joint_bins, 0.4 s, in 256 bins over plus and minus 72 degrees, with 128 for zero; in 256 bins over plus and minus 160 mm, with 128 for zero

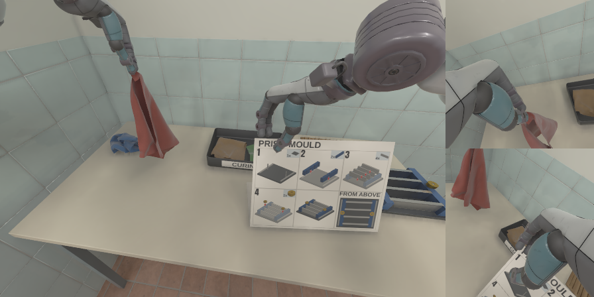R joints 132 58 -90 133 80 -63 56, 567 -77 333, -3 14 -99, 89 46 4, 40, tips 21 28 153, 29 88 155, 6 88 155. L joints 126 64 -71 113 76 -91 66, 693 306 455, 4 -17 -98, -96 -28 1, 0, tips 23 -45 154, 26 -64 155, 9 -56 78. Torso joints 460. Base. Head 6 40. Camera 211 8 588, 76 7 -64, 10 -100 0

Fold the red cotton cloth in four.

124 124 128 130 115 128 157 85 128 128 128 128 128 128 128 128 128 129 127 127 129 125 123 136 0 128 128 128 128 128 128 128 128 128 128 128 128 128 128 128
